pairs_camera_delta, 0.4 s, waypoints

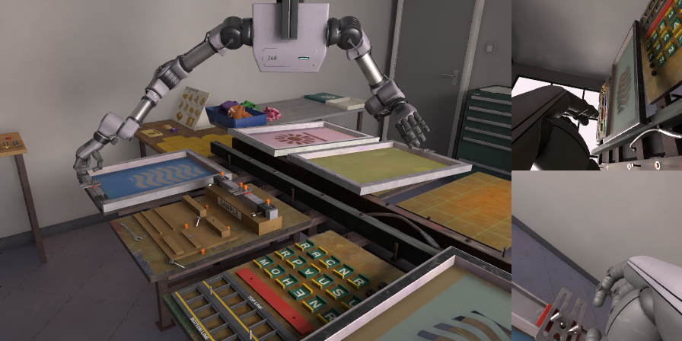R -669 10 1602, -8 91 41, -87 15 -48, 14, tips 16 26 108, 23 66 109, 5 44 74, -11 40 66, -27 37 59. L 508 -86 1272, 49 86 -17, 44 -8 89, 96, tips 15 12 123, 26 -105 124, 5 -106 125, -16 -106 122, -40 -102 103. Base. Camera 668, 0 -93 -36

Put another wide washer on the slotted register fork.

R: position x=+4 y=+3 z=+2 rotation rx=-3.5 ry=+26.7 rz=+9.2 grip=+1 thumb thumb_x=+0 thumb_y=-1 thumb_z=+0 index index_x=+0 index_y=+0 index_z=+0 middle middle_x=+0 middle_y=+0 middle_z=+0 ring ring_x=+0 ring_y=+0 ring_z=-1 little little_x=+0 little_y=+0 little_z=-1 | L: position x=+0 y=+0 z=+0 | base forward=+0 left=+0 turn_left=+0.0
